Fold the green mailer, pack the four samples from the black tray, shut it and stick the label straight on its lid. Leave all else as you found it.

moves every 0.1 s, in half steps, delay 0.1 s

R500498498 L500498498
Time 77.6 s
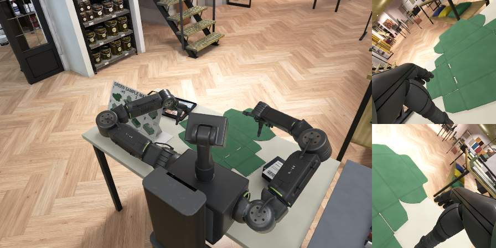C538 R586715503500600500563500577081t513490603i518589604m503590605r489590602l476588586e603661416 L485714532500600500437500422081t513510603i518411604m503410605r489410602l476412586e406675475

R500496498 L500494498
R500486498e500488502 L500486498e502490502
R501472496e500474502 L501472496e500474502
R501456496e500458502 L501458496e500458502
R499444496e500448502 L501444496e500448502
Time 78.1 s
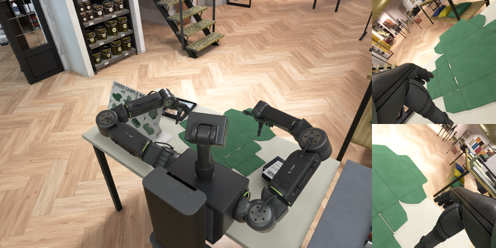C538 R586713503500600500563500578081t513490603i518589604m503590605r489590602l476588586e603660416 L485713532500600499437500422081t513510603i518411604m503410605r489410602l476412586e406674475

R499432496e498440500 L501430496e502444502
R500432498e498440500 L500430498e502444502
R500434498e498442502 L500434498e502446502
R500440498e500444502 L500440498e500446502
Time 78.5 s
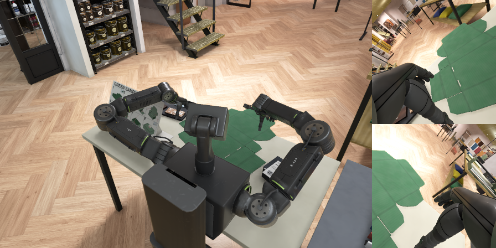C538 R586704503500600500563500578081t513490603i518589604m503590605r489590602l476588586e603651415 L485703532500600500437500422081t513510603i518411604m503410605r489410602l476412586e406665475

R501440496e500444502 L501442496e500444502
R501440496e500444502 L499440496e500444502
R501440496e500444502 L499440496e500444502
R501440496e500442502 L501440496e500444502
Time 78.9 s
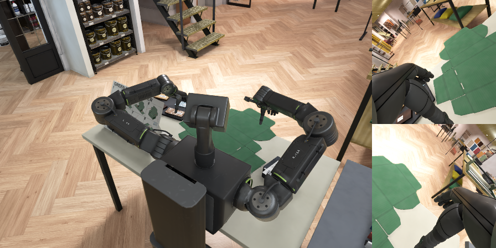C538 R586695503500600500563500578081t513490603i518589604m503590605r489590602l476588586e603642415 L485694532500600500437500422081t513510603i518411604m503410605r489410602l476412586e406657475

R500440498e500442502 L500438498e502442502
R500442498e500442502 L500440498e502442502
R500440498e498442502 L500438498e502442502
R501442496e500444502 L501442496e502444502
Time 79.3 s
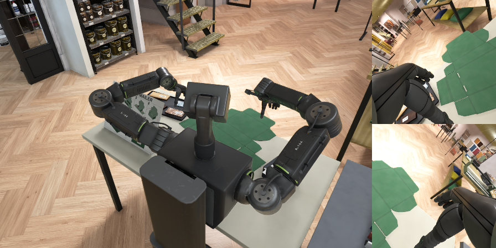C538 R586685503500600500563500578081t513490603i518589604m503590605r489590602l476588586e603633415 L485685532500600500437500422081t513510603i518411604m503410605r489410602l476412586e406647475

R501442496e500444502 L501442496e502444502
R501444496e500446502 L501446496e500444502
R501452496e501448504 L501452496e500444502
R499466496e501460504 L501466496e500456500
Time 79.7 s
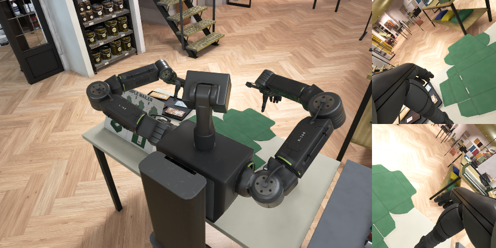C538 R586676503500600500563500578081t513490603i518589604m503590605r489590602l476588586e603624415 L485676532500600500437500422081t513510603i518411604m503410605r489410602l476412586e406638475

hold
hold
R500496498
L498496498
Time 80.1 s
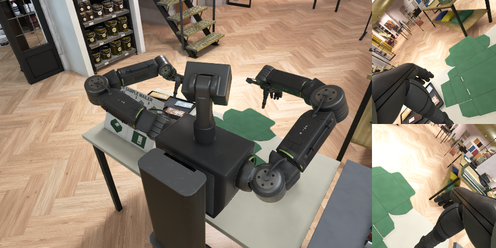C538 R586672503500600500563500577081t513490603i518589604m503590605r489590602l476588586e603618416 L485672532500600500437500422081t513510603i518411604m503410605r489410602l476412586e406632475

hold
hold
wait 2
R495502495501500506500
R481508493501502516500
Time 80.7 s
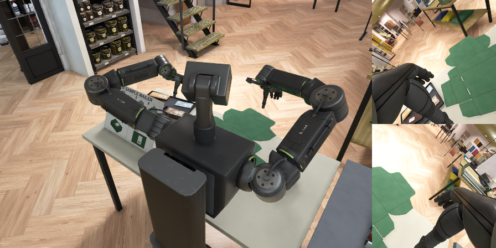C538 R586672503500600500563500578081t513490603i518589604m503590605r489590602l476588586e603618416 L485672532500600500437500422081t513510603i518411604m503410605r489410602l476412586e406632475

R461518489500504535500e512516498
R438524485499508555500e517524497
R414524480498512575500e523532494
R394516476494518594500e530542493
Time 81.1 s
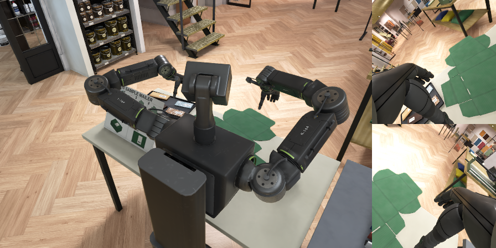C538 R581675502485599500564509576081t513490603i518589604m503590605r489590602l476588586e605620415 L485672532500600500437500422081t513510603i518411604m503410605r489410602l476412586e406632475

R377500471491524614500e537552488
R369474470486534632500e541562485
R373442471481542649500e547572475
R389408473471550661500e547578471
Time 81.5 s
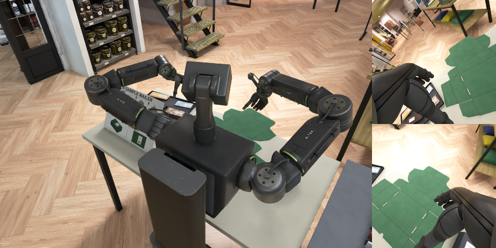C538 R561676499436576502557546568081t513490603i518589604m503590605r489590602l476588586e610627413 L485672532500600500437500422081t513510603i518411604m503410605r489410602l476412586e406632475

R420376481461556672500e549586464
R465350490451562680500e548592455
R520334501442564689500e545594449
R582332510437566692500e543598438
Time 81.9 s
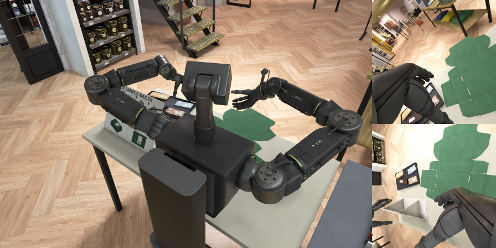C538 R544657497402501521511588546081t513490603i518589604m503590605r489590602l476588586e617639408 L485672532500600499437500422081t513510603i518411604m503410605r489410602l476412586e406632475

R643348516433568694500e541598426
R694386514427568693500e534600420
R726438505422566688500e529590412
R733496490415560680500
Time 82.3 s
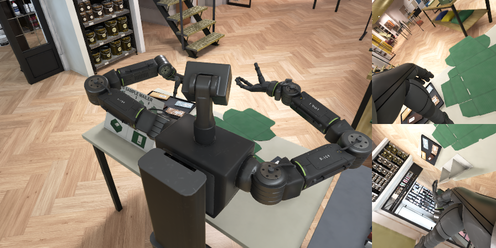C538 R562630501456435562434570527081t513490603i518589604m503590605r489590602l476588586e623653397 L485672532500600499437500422081t513510603i518411604m503410605r489410602l476412586e406632475

R720550472410552672500
R688594453408544661500e510566402
R647620433408534649500e503560407
R603634418410526637500e499550411
